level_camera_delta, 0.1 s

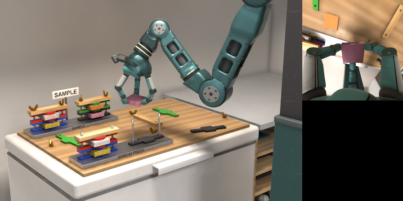R -55 455 1615, -8 99 14, 88 0 48, 59, tips 0 -39 150, 35 20 150, -29 17 148. Base. Camera 618, 0 27 96, 100 1 0

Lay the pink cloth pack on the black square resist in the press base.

R521508477489526496485t500514496i480483492m516494494 B500500500
